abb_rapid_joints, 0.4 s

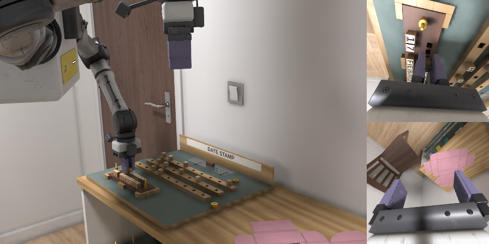R joints 139 75 -120 126 -70 98 -131, 365 -367 1401, 0 0 -100, 0 100 0, 94. L joints 8 75 -73 118 33 -50 6, 188 389 912, 0 0 -100, 83 55 0, 13. Torso joints 661. Base. Camera 332 -1241 1513, 4 96 -26, 100 -5 -4
T_ROB_R: MoveAbsJ [139.1,75.3,-120.1,126.1,-70.4,97.6,-131.1], vmax, fine, tool0;
T_ROB_R: g_MoveTo 94.0;
T_ROB_L: MoveAbsJ [8.2,74.8,-73.1,118.4,32.9,-49.8,6.0], vmax, fine, tool0;
T_ROB_L: g_MoveTo 13.0;
Set_torso [660.8];
Set_base [0.0,0.0,0.0];

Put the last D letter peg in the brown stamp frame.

T_ROB_L: MoveAbsJ [7.8,73.4,-73.3,116.3,32.5,-49.0,5.7], vmax, fine, tool0;
T_ROB_L: g_MoveTo 0.0;
